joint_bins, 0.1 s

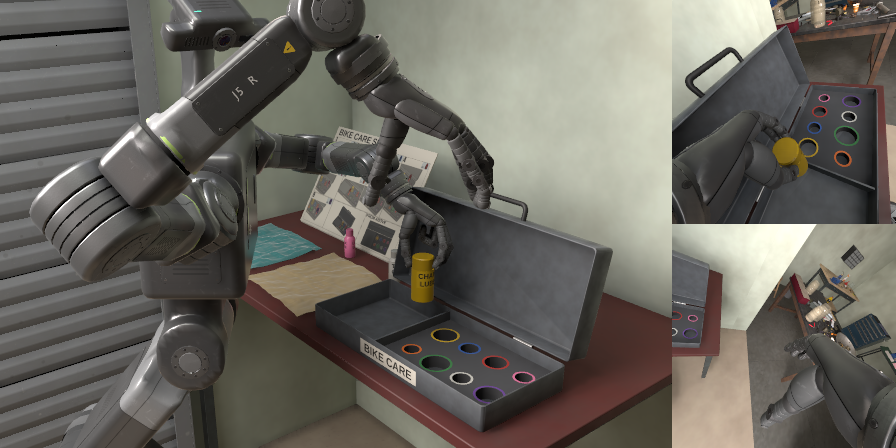R joints 30 110 14 102 111 -90 16, 316 -448 487, 0 0 -100, 100 0 0, 96, tips 15 -12 123, 21 106 124, 4 106 125, -13 107 122, -28 104 102. L joints 59 59 -62 131 56 -64 65, 398 126 163, -7 -34 -94, -98 21 0, 37, tips 16 -20 124, 24 -72 125, 6 -72 125, -10 -43 56, -22 -42 51. Torso joints 304. Base. Camera 206 -1221 736, 1 94 -34, 100 -2 -2

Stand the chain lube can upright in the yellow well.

128 128 128 128 128 128 128 255 128 128 128 128 128 128 128 128 128 128 128 128 128 128 128 127 116 125 120 120 126 131 59 128 128 128 128 128 128 128 128 128 128 128 128 128 128 128 128 128 128 128
